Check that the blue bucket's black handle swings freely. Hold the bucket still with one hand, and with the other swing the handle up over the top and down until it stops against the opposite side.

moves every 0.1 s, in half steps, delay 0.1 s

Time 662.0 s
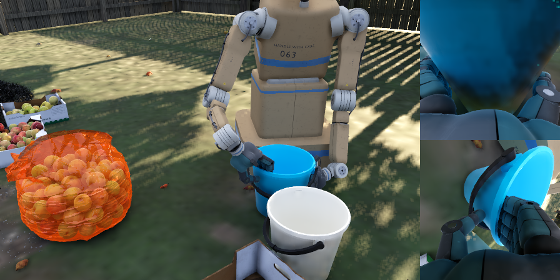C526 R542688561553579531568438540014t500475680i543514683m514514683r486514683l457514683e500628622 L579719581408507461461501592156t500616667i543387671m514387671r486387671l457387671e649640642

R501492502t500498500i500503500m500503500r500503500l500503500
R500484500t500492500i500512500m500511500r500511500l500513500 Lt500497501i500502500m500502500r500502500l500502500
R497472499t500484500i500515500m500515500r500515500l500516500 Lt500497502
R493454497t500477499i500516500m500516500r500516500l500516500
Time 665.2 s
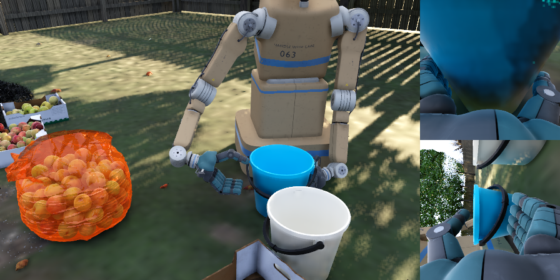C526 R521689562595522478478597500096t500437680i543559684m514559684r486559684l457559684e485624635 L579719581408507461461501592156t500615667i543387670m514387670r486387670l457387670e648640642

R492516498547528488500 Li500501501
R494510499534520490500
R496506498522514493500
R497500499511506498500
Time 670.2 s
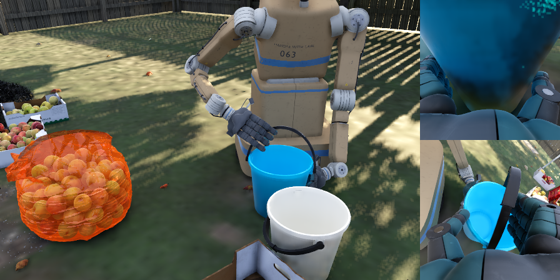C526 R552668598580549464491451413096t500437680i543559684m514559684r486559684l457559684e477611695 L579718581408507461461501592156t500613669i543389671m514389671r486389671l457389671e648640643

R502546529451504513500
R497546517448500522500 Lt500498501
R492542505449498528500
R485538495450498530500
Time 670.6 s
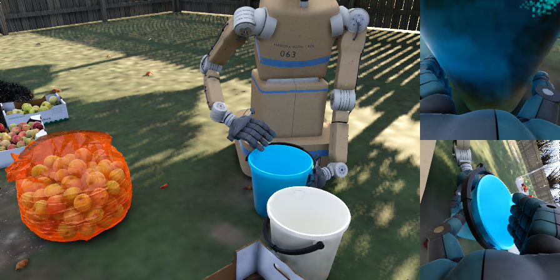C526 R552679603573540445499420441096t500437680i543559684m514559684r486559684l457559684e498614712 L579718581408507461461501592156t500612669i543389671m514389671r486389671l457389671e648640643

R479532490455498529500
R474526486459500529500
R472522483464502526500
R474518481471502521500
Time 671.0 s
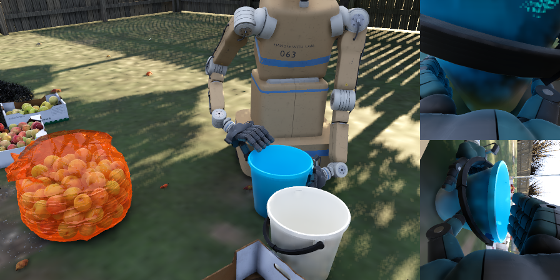C526 R547685600567535434515407465096t500437680i543559684m514559684r486559684l457559684e502616713 L579718581408507461461501592156t500612669i543389671m514389671r486389671l457389671e648640643

R477514484475502516500t500501500
R481510496485502510500 Lt500501500
R484508508 Li500501501
R479500519 Lt500500501
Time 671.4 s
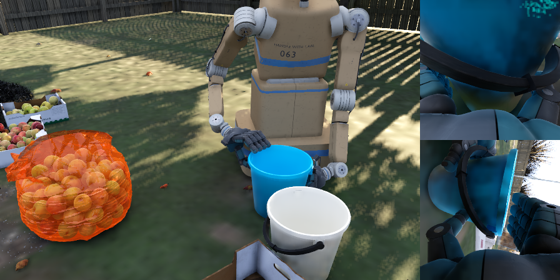C526 R542688598563531429523405479096t500437680i543559684m514559684r486559684l457559684e503618710 L579718581408507461461501592156t500612669i543389671m514389671r486389671l457389671e648640643

R473494525 Lt500499501
R481494519 Lt500498501m500501501r500501501l500501501
Lt500497501i500502501m500502501r500502501l500502501
Lt500498501
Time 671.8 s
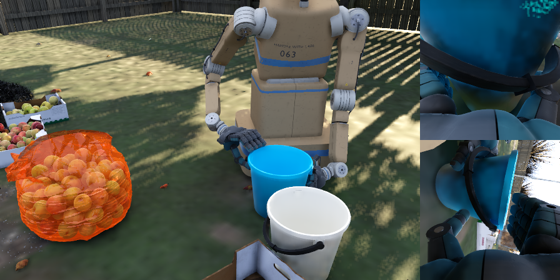C526 R538688602563531429523405479096t500438680i543559684m514559684r486559684l457559684e499615712 L579718581408507461461501592156t500611670i543390672m514390672r486390672l457390672e648640643

R500496500
R498494501498502501500t500503500i500498500m500498500r500498500l500498500
R490488511498504501500t500508500i500492500m500492500r500492500l500492500 L501496502i500500501m500500501r500500501l500500501
R482482516499504503500t500512500i500488500m500488500r500488500l500488500 L504496502t500500499i500499499m500499499r500499499l500499499
R469470511503494512500t500512500i500488500m500488500r500488500l500488500 Lt500502499i500498499m500498499r500498499l500498499
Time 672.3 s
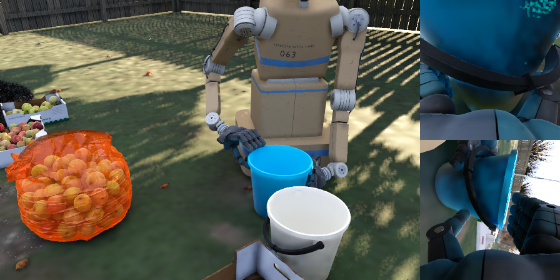C526 R537687603562531428524405479092t500439680i543557684m514557684r486557684l457557684e499614713 L579718581408507461461501592156t500611670i543390672m514390672r486390672l457390672e648640643

R460458497506482520500t500506500i500496500m500496500r500496500l500496500 L504496502t500503498i500497498m500497498r500497498l500497498
R456446481506472527500t500505500i500498500m500498500r500498500l500498500 L508496505t500506495i500494496m500494496r500494496l500494496
R458440465505466533500t500502500i500498500m500498500r500498500l500498500 L516496506t500509493i500490495m500490495r500490495l500490495
R474440438502452532500t500505500i500495500m500495500r500495500l500495500 L524496511t500509493i500492495m500492495r500492495l500492495
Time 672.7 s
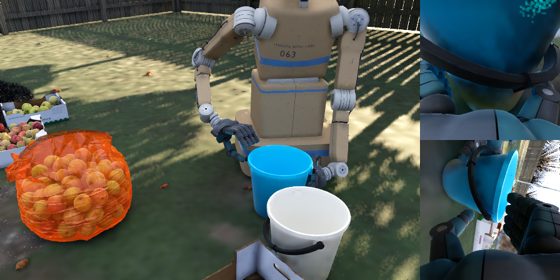C526 R529680602565542436539410479074t500448680i543548684m514548684r486548684l457548684e482603710 L580718581408507461461502592156t500613668i543387670m514387670r486387670l457387670e649640644

R490446416501438531500i500498500m500498500r500498500l500498500 L530496514t500508494
R502460408505434526500t500512498i500495499m500495499r500495499l500495499 L537496516
R509472415510440522500t500501500i500499500m500499500r500499500l500499500 L539494515
R515476421513442523500t500501500i500499500m500499500r500499500l500499500 L537494516i500498499m500498499r500498499l500498499
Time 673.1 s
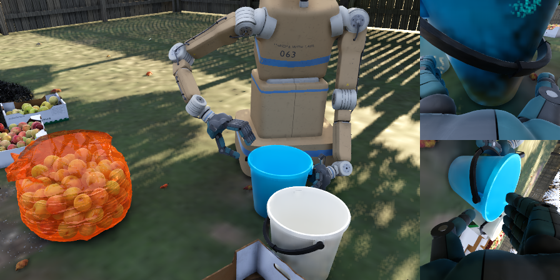C526 R526670587574559468562422499066t500453680i543544684m514544684r486544684l457544684e459595680 L586718584408508461461501592156t500622662i543381667m514381667r486381667l457381667e653641649

R521476426514444525500 L534496516498500501500
R527478435513450523500 L528496513
R532480439511454521500t500499500 L522494507
R530484451512462518500 L513494506
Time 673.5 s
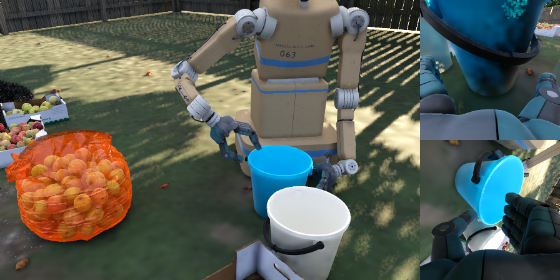C526 R530666570567574507571433521063t500454680i543544684m514544684r486544684l457544684e471613642 L594718587408507461462502592156t500623661i543378666m514378666r486378666l457378666e657642654

R526488464512472514500
R517492482507484507500
hold
hold
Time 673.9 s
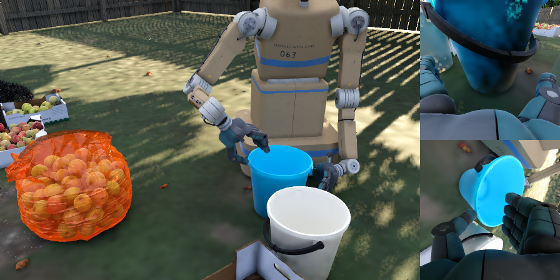C526 R534664563558578524572437530064t500454680i543544684m514544684r486544684l457544684e481618628 L595718587408507461461502592156t500623661i543378666m514378666r486378666l457378666e658642654

hold
hold
R503498501 L500498500
hold
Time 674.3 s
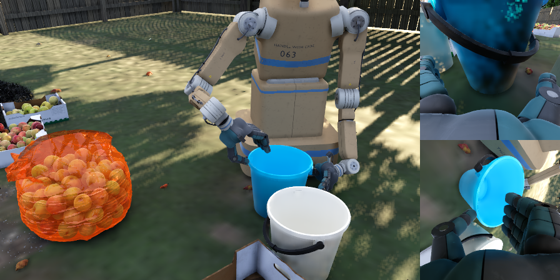C526 R534664563558578524572437530064t500454680i543544684m514544684r486544684l457544684e481618628 L595718587408507461461502592156t500623661i543378666m514378666r486378666l457378666e658642654

hold
R501496502
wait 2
R501514502t500504500i500496500m500496500r500496500l500496500
R499532503t500505500i500495500m500495500r500495500l500495500
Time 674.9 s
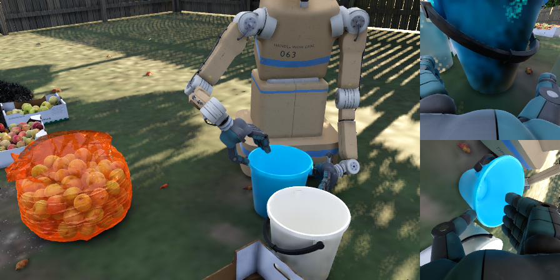C526 R534666563558578523572437530063t500454680i543543684m514543684r486543684l457543684e481619629 L595718587408507461462502592156t500623661i543378666m514378666r486378666l457378666e657642654

R501548504i500495500m500495500r500495500l500495500
R502556503500502500500t500505500i500495500m500495500r500495500l500495500
R508562505t500505500i500495500m500495500r500495500l500495500
R510560505t500505500i500495500m500495500r500495500l500495500 L498496501
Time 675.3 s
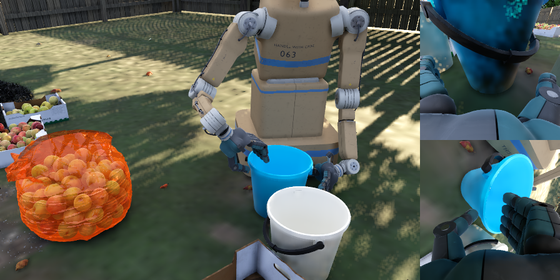C526 R535679564559577524572437529052t500459680i543537684m514537684r486537684l457537684e487623630 L595718587408507461461502592156t500623661i543378666m514378666r486378666l457378666e658642654

R510550505t500505500i500495500m500495500r500495500l500495500
R509540503t500505500i500495500m500495500r500495500l500495500
R507528503t500505500i500495500m500495500r500495500l500495500
R504516502t500505500i500495500m500495500r500495500l500495500
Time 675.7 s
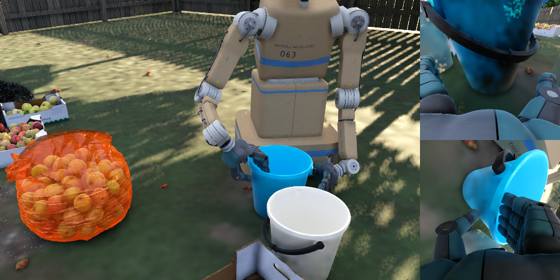C526 R537688565559577524572437529042t500464680i543531684m514531684r486531684l457531684e492627631 L595718587408507461462502592156t500623661i543378666m514378666r486378666l457378666e657642654

Rt500505500i500495500m500495500r500495500l500495500
R501498502t500505500i500495500m500495500r500495500l500495500
R500496500t500505500i500495500m500495500r500495500l500495500
Rt500505500i500495500m500495500r500495500l500495500
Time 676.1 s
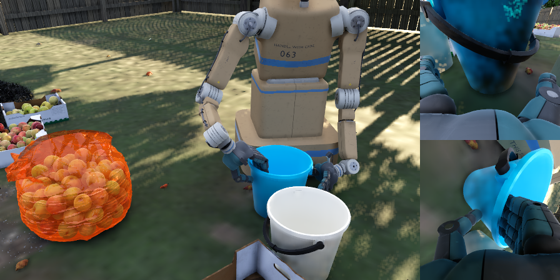C526 R537690565558578523572437529032t500468680i543526684m514526684r486526684l457526684e492627631 L595718587408507461461502592156t500623661i543378666m514378666r486378666l457378666e657642654

Rt500505500i500495500m500495500r500495500l500495500
Rt500505500i500495500m500495500r500495500l500495500
Rt500505500i500495500m500495500r500495500l500495500
R500494500t500505500i500495500m500495500r500495500l500495500
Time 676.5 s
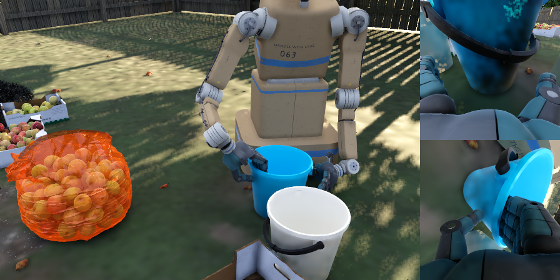C526 R537690565558578523572437529022t500473680i543520684m514520684r486520684l457520684e492627631 L595718587408507461461502592156t500623661i543378666m514378666r486378666l457378666e657642654

Rt500505500i500495500m500495500r500495500l500495500
R500496500t500501500i500495500m500495500r500495500l500495500
Rt500499500i500499500m500495500r500495500l500500499
Rm500494500r500494500l500501500
Ri500501500
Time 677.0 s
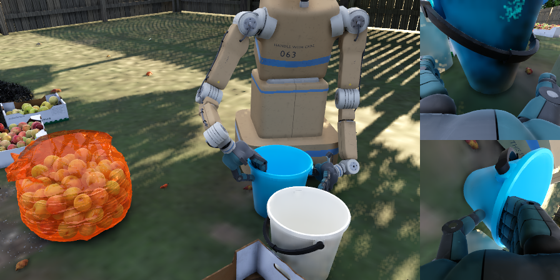C526 R537689565558578523572437529014t500475681i543515684m514515684r486515684l457515684e492627631 L595718587408507461462502592156t500623661i543378666m514378666r486378666l457378666e657642654

Rm500494500r500494500
hold
Rm500494500r500494500
hold
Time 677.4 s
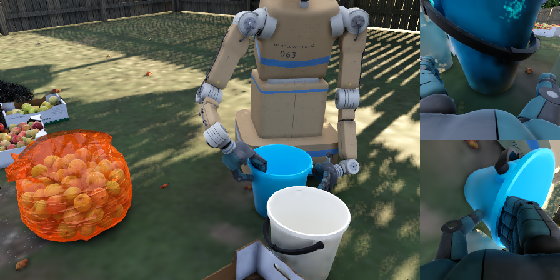C526 R537689565558578523572437529014t500475681i543514684m514514684r486514684l457514684e492627631 L595718587408507461461502592156t500623661i543378666m514378666r486378666l457378666e657642654

Rm500494499r500494499
Rt500502499i500498499m500498499r500498499l500498499
Rt500508497i500495498m500495498r500495498l500495498
R500496500t500514495i500493497m500493497r500493497l500493497
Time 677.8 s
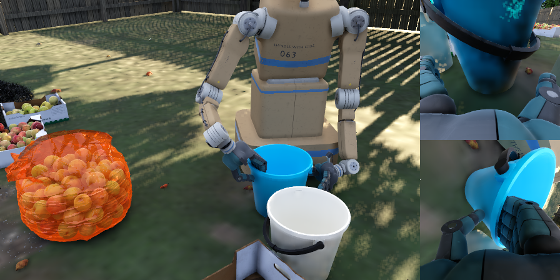C526 R537689565558578523572437529013t500475680i543514684m514514684r486514684l457514684e492627631 L595718587408507461462502592156t500623661i543378666m514378666r486378666l457378666e657642654

Rt500516494i500493497m500492497r500492497l500493497
hold
R500494500
R498486501
R495472503502504499500
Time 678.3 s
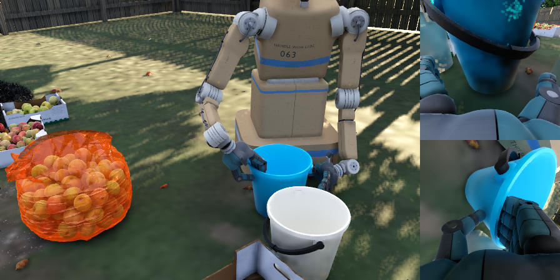C526 R537689565558578523572437529009t500477679i543512683m514512683r486512683l457512683e492627631 L595718587408507461462502592156t500623661i543378666m514378666r486378666l457378666e657642654

R487458509502510499500
R474452515501520497500
R462458522501528497500
R458472527501534497500
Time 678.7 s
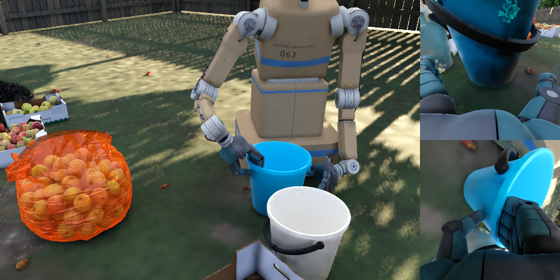C526 R533683566559579518575438523009t500477679i543512683m514512683r486512683l457512683e485624636 L595718587408507461462502592156t500623661i543378666m514378666r486378666l457378666e657642654

R456486528502538496500
R459494529501538494500
R462496530499538496500
R465496530501538497500 L500496500
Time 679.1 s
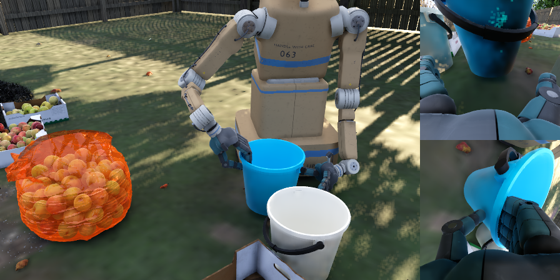C526 R525680572562579502579438502009t500477679i543512683m514512683r486512683l457512683e471615651 L595718587408507461461502592156t500623661i543378666m514378666r486378666l457378666e657642654

R468496528501538497500
R470496527501538497500
R473496527501538497500
R477494527498538497500
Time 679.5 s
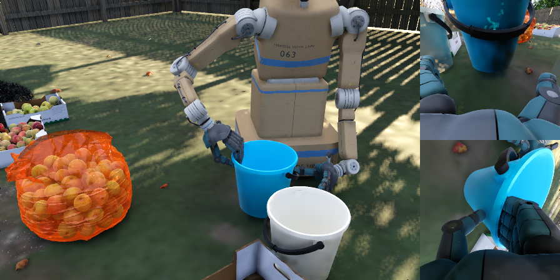C526 R518680577559579485576439480009t500477679i543512683m514512683r486512683l457512683e462604665 L595718587408507462462502592156t500623661i543378666m514378666r486378666l457378666e657642653

R480494528498538497500
R481496526499538498500
R484496523499536498500
R487496520499538498500
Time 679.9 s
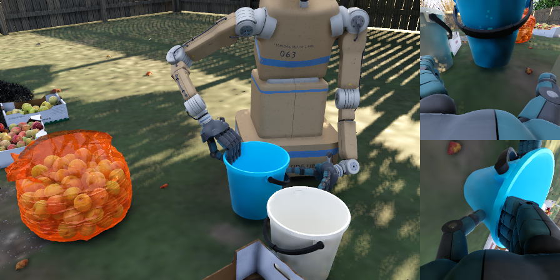C526 R512680583551579466566439457009t500477679i543512683m514512683r486512683l457512683e457592679 L595718587408507461462502592156t500623661i543378666m514378666r486378666l457378666e657642653

R489496519499538498500
R493496519498538497500
R494494516498538497500
R497494514499538498500
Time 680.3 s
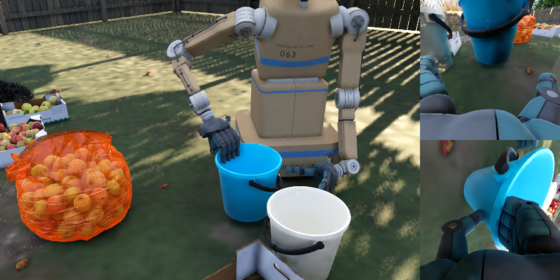C526 R510680587540579453551439440009t500477679i543512683m514512683r486512683l457512683e459590688 L595718587408507461462502592156t500623661i543378666m514378666r486378666l457378666e657642653

R499494510499538498500
R501496509498538497500
R502498506496536498500
R501504504497534499500
